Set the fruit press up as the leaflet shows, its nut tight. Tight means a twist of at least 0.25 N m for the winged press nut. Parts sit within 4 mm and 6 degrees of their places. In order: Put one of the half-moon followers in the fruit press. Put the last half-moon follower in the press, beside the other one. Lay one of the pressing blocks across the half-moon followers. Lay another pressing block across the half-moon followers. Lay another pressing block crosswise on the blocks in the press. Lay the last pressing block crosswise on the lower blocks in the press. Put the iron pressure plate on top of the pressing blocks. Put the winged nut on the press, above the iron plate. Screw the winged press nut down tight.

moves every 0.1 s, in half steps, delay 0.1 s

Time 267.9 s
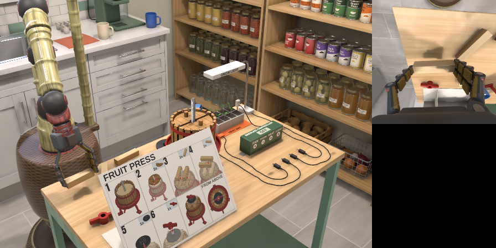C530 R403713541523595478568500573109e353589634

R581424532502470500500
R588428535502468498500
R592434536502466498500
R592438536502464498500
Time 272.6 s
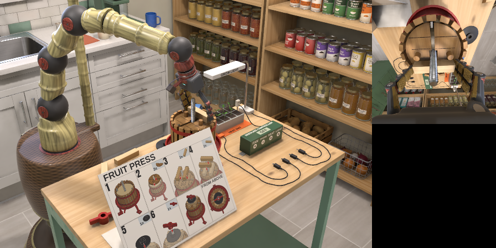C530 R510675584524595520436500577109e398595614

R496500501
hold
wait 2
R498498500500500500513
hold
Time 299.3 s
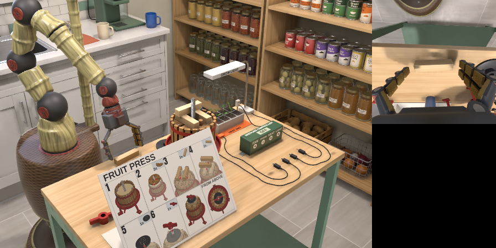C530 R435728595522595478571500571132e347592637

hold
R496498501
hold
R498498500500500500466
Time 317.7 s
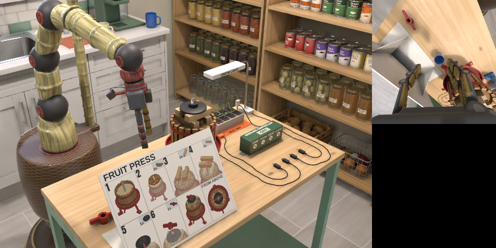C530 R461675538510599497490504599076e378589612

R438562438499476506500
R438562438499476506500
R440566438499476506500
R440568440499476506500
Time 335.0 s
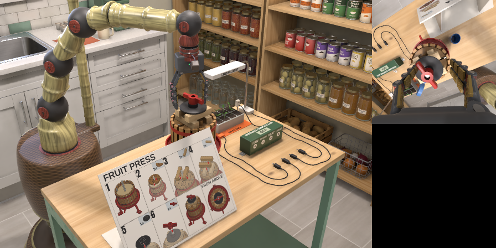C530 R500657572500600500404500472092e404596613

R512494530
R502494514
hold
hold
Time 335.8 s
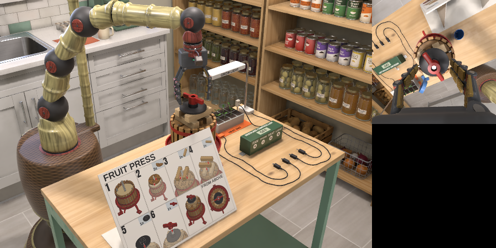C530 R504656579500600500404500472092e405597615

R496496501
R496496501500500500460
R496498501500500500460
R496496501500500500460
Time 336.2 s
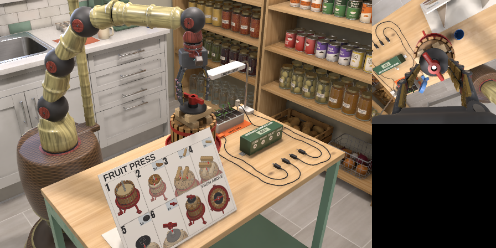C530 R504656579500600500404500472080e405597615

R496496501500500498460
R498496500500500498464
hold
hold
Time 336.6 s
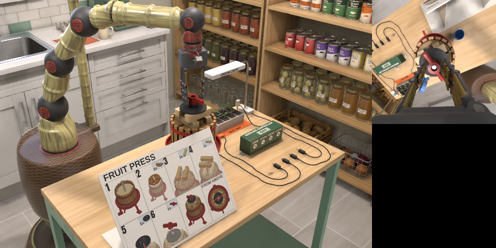C530 R504656580500600500404500472045e404596616

hold
hold
hold
R498496500500524500500
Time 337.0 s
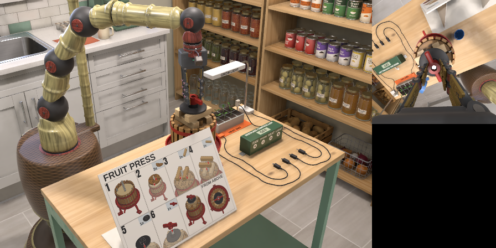C530 R504656580500600500404500472032e405597615

R498496500500566500500
R498496500502598500500
R496496501502608500500
R496496501502608498500
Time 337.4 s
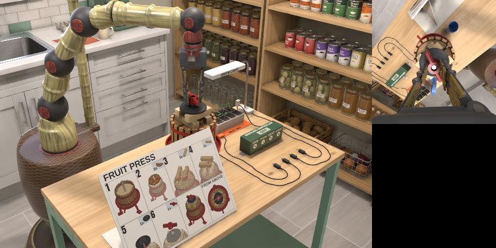C530 R504656580500600500400500502032e405597615

R496496501500608498500
R494496501500608498500
R494496501502610500500
R494496501502586500500
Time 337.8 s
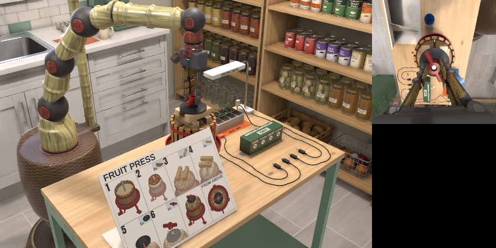C530 R504657579500600500431500573032e405597615

R494496503500544500500
R494496503
hold
hold
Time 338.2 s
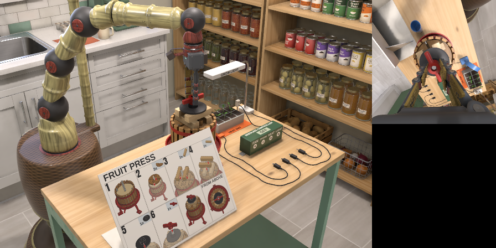C530 R504657579500600499473501596033e405597616

R494496503502502500517
hold
hold
hold
hold
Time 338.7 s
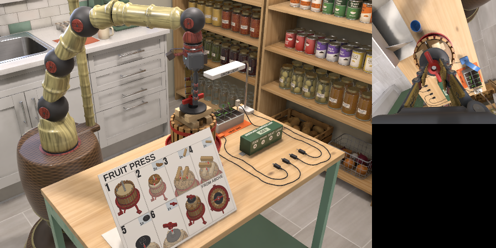C530 R504657579501600499473501596033e404596616

hold
hold
hold
hold
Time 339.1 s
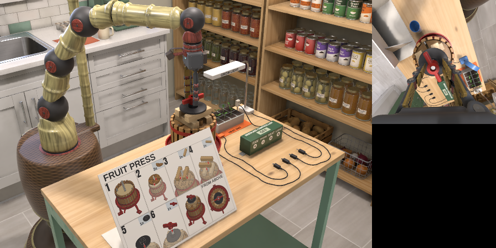C530 R504656580500600500473500596050e405597615

hold
hold
hold
R496476501500500500540
R496452501500500500540
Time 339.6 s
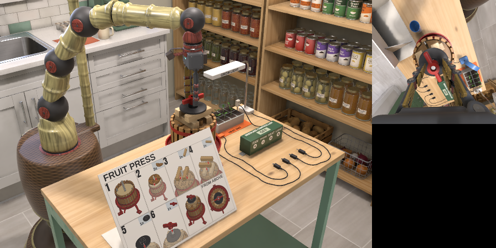C530 R504656580500600500473500596050e405597615

R492428501498500498540
R485420505497500494540
R469420510496500489540
R452428515494500481540
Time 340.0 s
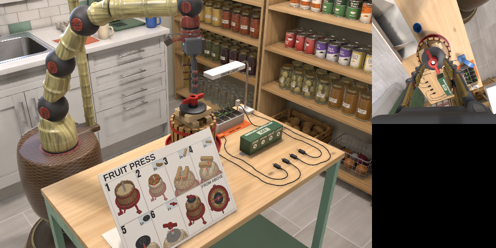C530 R503644580502600499473501596055e404596616

R441440521491500475540
R437450522491500475540
R450466517492500479540
R465476510495500485540
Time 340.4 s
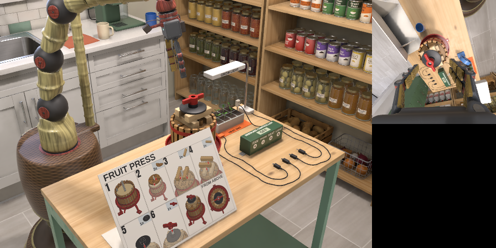C530 R492632584518598494474511596088e383587623

R483490505497500492535
hold
R498496500
hold
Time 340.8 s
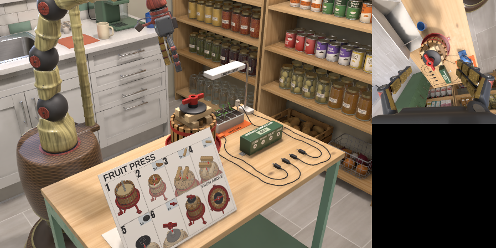C530 R488629585525596491476516596127e374584627

hold
hold
R494494501
hold
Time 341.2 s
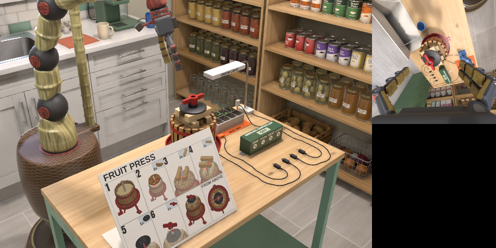C530 R488629585525596491475515596132e374584627

hold
hold
hold
hold
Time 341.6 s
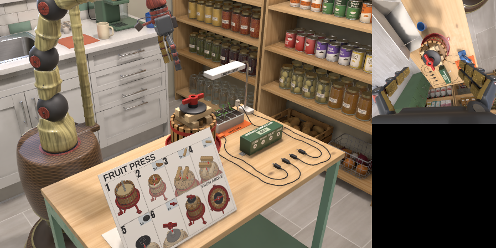C530 R487629585525596491475515596132e374584627

hold
hold
hold
hold
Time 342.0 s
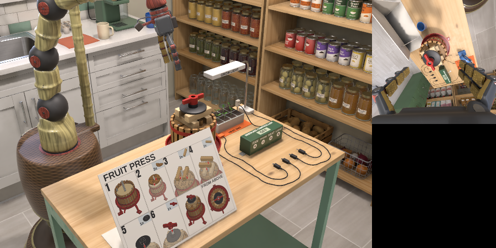C530 R487629585525596491475515596132e374584627

done
